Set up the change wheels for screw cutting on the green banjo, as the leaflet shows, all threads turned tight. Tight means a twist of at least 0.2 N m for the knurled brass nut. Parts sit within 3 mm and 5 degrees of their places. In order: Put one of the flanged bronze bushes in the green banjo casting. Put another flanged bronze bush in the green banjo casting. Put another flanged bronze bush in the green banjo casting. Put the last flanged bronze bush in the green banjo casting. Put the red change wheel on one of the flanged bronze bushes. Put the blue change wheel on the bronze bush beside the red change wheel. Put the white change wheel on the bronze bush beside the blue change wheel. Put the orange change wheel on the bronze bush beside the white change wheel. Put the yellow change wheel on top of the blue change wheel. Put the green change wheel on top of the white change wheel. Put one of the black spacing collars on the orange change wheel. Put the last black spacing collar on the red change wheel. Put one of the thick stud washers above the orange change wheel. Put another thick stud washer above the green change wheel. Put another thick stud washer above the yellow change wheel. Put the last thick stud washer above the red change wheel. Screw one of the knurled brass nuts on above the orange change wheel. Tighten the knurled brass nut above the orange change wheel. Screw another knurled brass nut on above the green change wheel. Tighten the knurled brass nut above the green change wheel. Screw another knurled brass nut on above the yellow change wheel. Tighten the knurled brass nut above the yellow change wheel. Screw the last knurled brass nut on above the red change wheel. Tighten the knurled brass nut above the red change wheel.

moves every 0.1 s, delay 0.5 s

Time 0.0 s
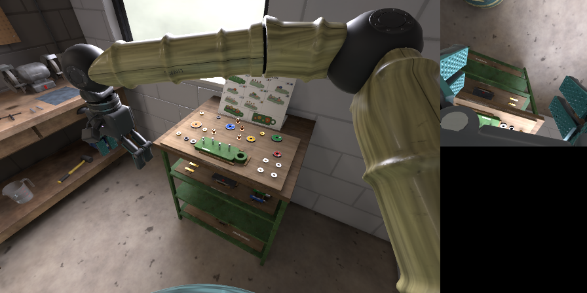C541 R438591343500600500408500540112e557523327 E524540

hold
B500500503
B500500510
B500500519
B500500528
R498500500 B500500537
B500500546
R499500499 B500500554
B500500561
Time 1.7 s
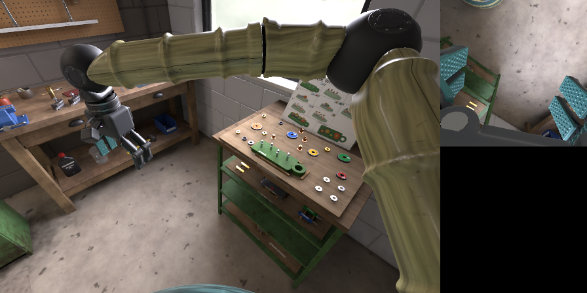C541 R438591343500600500408500540112e556523326 E524540

B500500572
B500500569
B500500564
B500500558
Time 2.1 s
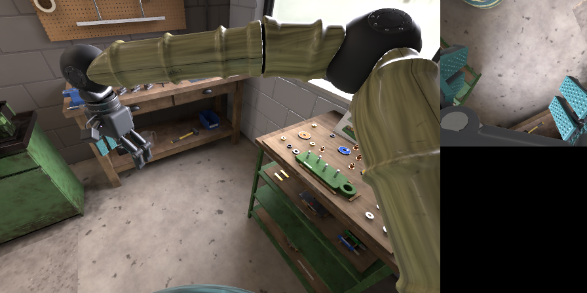C541 R438591343500600500408500540112e559523325 E524540

B500500551
B500500542
B500500533
R501500500 B500500524
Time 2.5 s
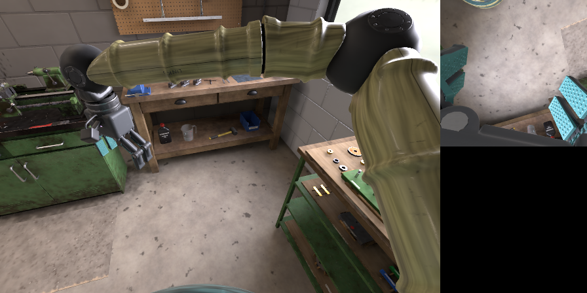C541 R438591343500600500408500540112e559523325 E524540

R502500500 B500500514
B501500505
B508500494
B520500483
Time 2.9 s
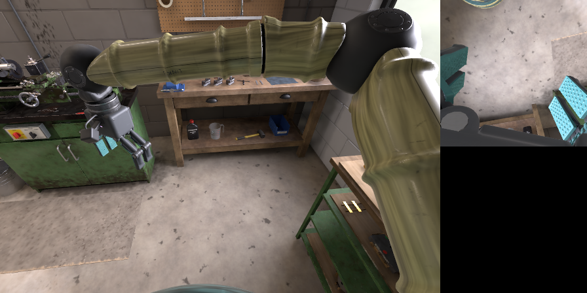C541 R438591343500600500408500540112e556523326 E524540

R502500503 B532499474
R503501504 B542499465
R502500502 B551498459
B556498455
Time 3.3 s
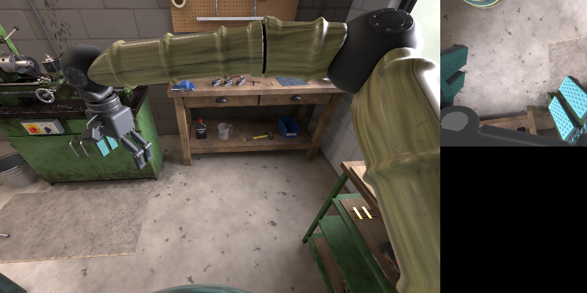C541 R438591343500600500408500540112e557523327 E524540

R502500501 B558498454
R501500500 B558498454
B554498457
B546498464
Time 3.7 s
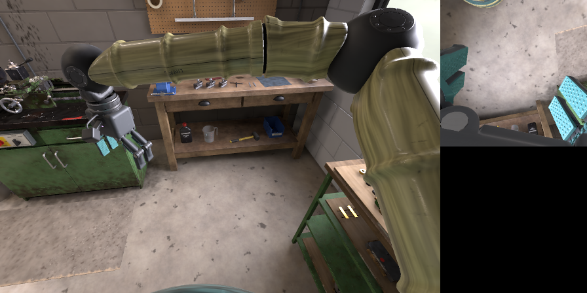C541 R438591343500600500408500540112e557523327 E524540

B537499472
B524499483
R497500497 B510500492
R497499496
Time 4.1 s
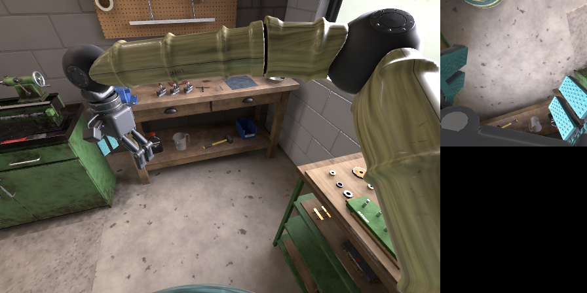C541 R438592343500600500408500540112e557523326 E524540

hold
hold
hold
E494500
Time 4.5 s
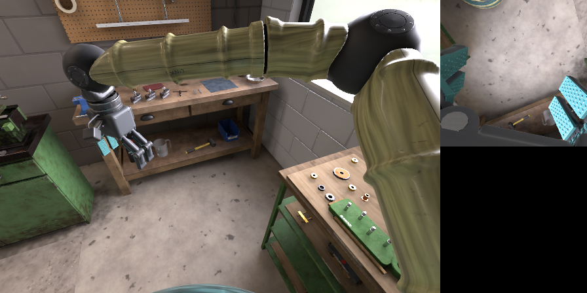C541 R438592343499600500408500540112e556523326 E524540

R499499498 E473500
E442499
E408499
E382498
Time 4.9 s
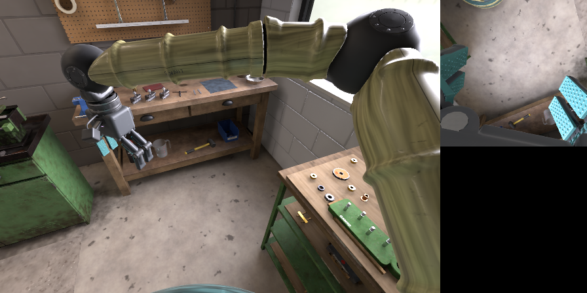C541 R438592343500600500408500540112e556523326 E524540

E369498
E371498
E387499
E417499
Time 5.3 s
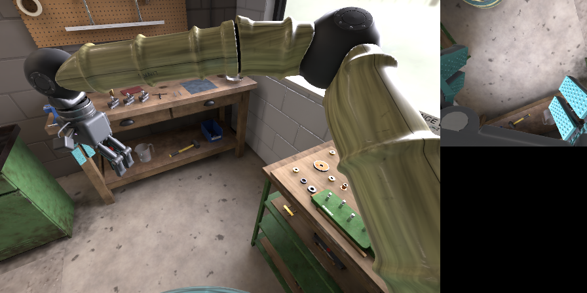C541 R416591328500600500402500520112e535523336 E512540

E452500
hold
hold
hold
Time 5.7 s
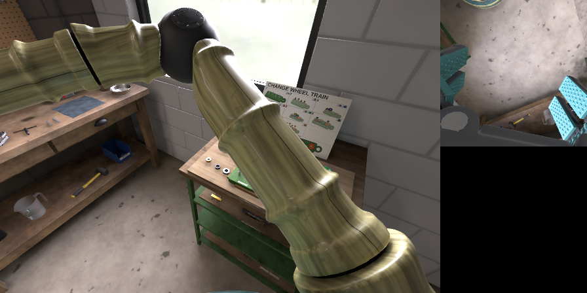C541 R373592261500600500408500461112e467523336 E477540

hold
hold
hold
R506502510500504500460
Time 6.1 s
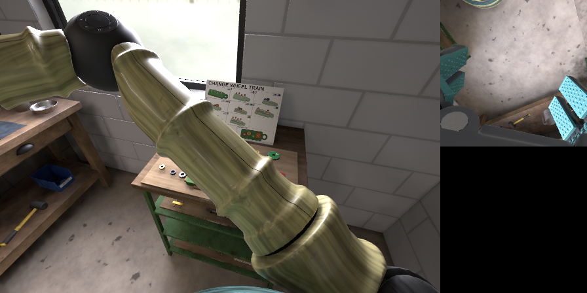C541 R370592246500600500413500451112e454523331 E471540

R513505521500508500460
R520507532500512500460
R524508539500515500460
R526509543500516500460
R526510544500516500474
R527510545500517499500
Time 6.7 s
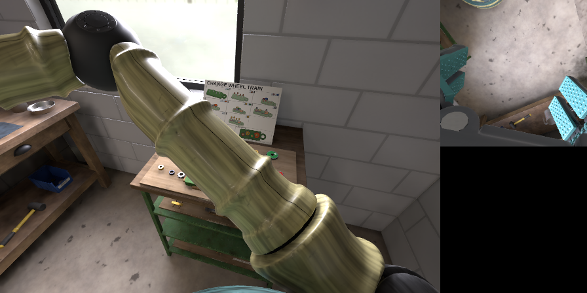C541 R373593251500600500410500456098e458523335 E471540

R527510545500517499500
R527509544500517500500
R527510544500517500500
R527510545500517499500
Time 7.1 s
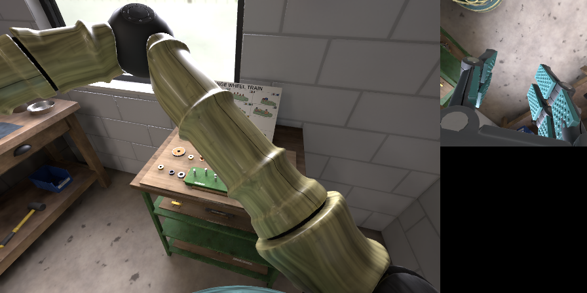C541 R382596266499600500403499475035e472522348 E471540

R527510545500517499500
R526509544500517500500
R526509544500517500500
R527510544501517499500
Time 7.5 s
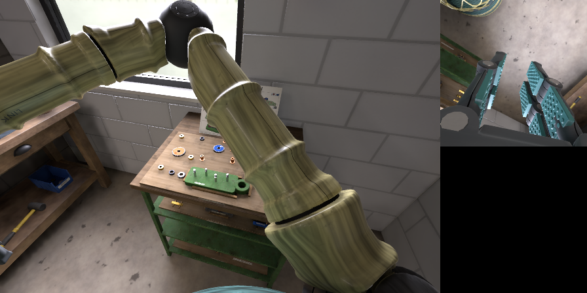C541 R396602289499600500400499505032e490521360 E471540

R527510544501517499500
R527510545500517499500
R526510544500517500500
R527510545501517500500
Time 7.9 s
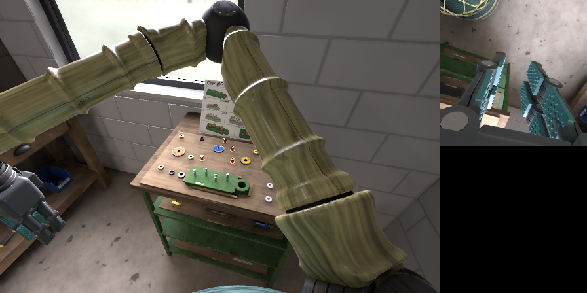C541 R407606309499600499405499531032e509523369 E471540

R526510544501517499500
R526510544500517499500
R526509544500517500500
R527509545501517500500
